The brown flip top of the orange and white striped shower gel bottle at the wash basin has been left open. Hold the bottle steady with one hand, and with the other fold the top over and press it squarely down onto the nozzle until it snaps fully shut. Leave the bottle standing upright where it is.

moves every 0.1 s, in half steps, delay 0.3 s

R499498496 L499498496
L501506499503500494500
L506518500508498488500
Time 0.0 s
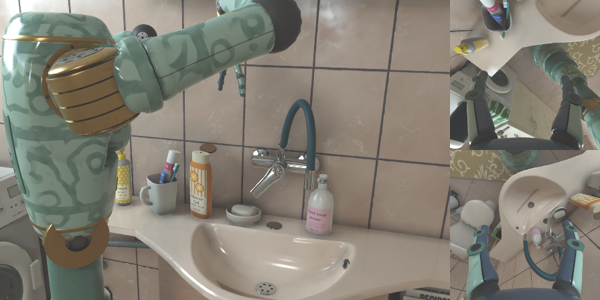C515 R504526466500600500453500588083t500451596i500549597e517493404 L448544521500600500547500412083t500550596i500451597e388518511

L511530501511496479500
L515540502515496472500
L515546502517496471500e476538479
L515548502517496468500e474540475
L517548504517494468500e474544472
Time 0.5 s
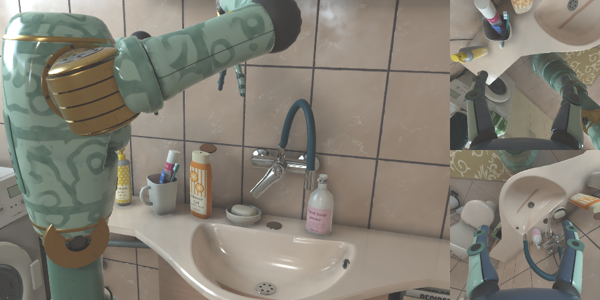C515 R504526466500600500453500588083t500451596i500549597e517493404 L451549522511599506549500413083t500550596i500451597e386521509

L517548504517494468500e479544471
L520546504517496468500e482540471
L518548502516496470500
L517548504518494470500
L517546504518494470500
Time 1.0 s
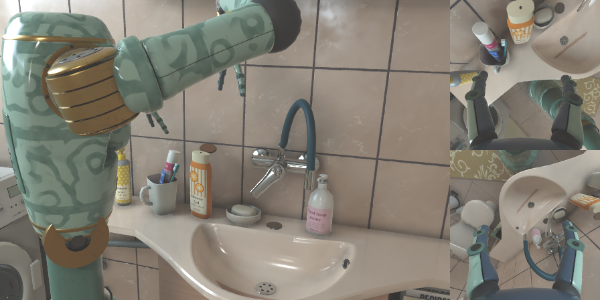C515 R504526466500600500453500588083t500451596i500549597e517493404 L456562524539589522553498415083t500550596i500451597e379533502

L517546501518494470500
L515548502518494470500
L517546504520494471500e505558458
L518546502520492471500e512568451
L517546501521490473500e521578437
